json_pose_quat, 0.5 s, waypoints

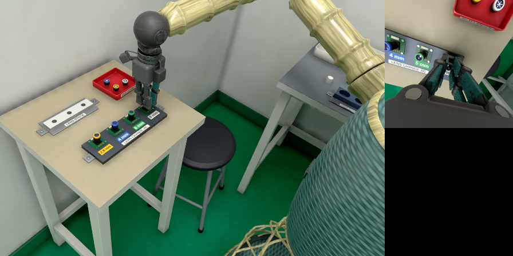R 691 75 855, 0 0 -100, 4 -100 0, 13. Base. Camera 230 625 1480, 33 -63 -71, -80 -59 15
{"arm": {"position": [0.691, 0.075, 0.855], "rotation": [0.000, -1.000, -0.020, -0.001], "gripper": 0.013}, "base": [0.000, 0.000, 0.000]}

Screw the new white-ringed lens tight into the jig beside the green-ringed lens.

{"arm": {"rotation": [0.000, -0.877, 0.481, -0.001], "gripper": 0.009}}
